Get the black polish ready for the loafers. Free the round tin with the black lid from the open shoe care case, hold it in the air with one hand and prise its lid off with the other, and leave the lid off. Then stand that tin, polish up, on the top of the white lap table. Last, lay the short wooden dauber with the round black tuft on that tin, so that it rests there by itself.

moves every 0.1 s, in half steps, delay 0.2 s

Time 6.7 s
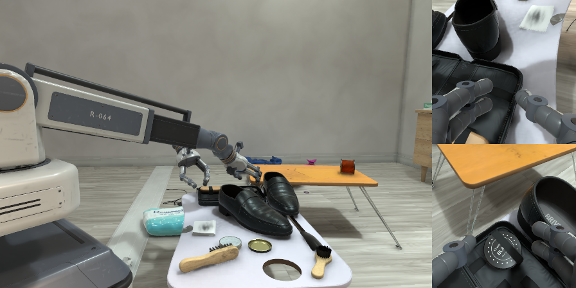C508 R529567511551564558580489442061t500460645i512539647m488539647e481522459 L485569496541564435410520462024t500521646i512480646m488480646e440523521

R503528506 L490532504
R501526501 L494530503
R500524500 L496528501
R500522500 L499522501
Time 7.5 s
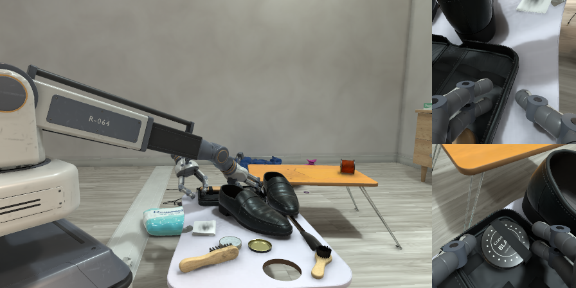C508 R530578512550564558580489442061t500461645i512539647m488539647e482530460 L483580497542564435410520462024t500521646i512480646m488480646e439532522

hold
Rt500504501i500496500m500496500 L500500500
Rt500505500i500495500m500495500 L500504500
Rt500505500i500495500m500495500 L499506499
Rt500505500i500495500m500500499 L497508500
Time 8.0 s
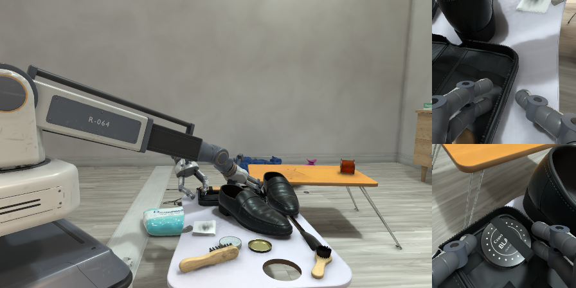C508 R530578512550564558580489442058t500462646i512537647m488538647e482532460 L483580497542564435410520462024t500521646i512480646m488480646e439532522

Rt500503500i500498500m500498500 Lm500500501
Rt500508499i500494499m500492499
Rt500514497i500490498m500487498 Lm500501501
Rt500516496i500490498m500485498 L500508500
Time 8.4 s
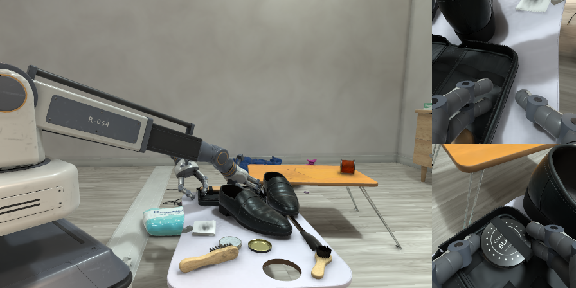C508 R530579512550564558580489442052t500466646i512532647m488537647e482532460 L483580497542564435410521462025t500521646i512480646m488479646e438533522

Rt500517496i500490498m500483497 Lm500501501
Rm500481497
Rt500514496i500497499m500484497
R501496499506500506500t500511498i500501501m500485498
